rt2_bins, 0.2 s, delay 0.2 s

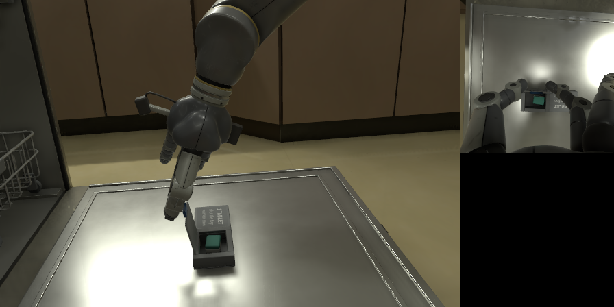R 759 327 116, 27 27 -92, 71 -71 0, 35, tips 0 -31 176, 30 123 158, 0 27 178, -30 123 158. Camera 292 693 424, 63 -68 -37, -75 -66 -5

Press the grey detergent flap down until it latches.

0 118 118 122 128 128 128 195 128 128 128 128 126 130 128 128 128 128 126 130
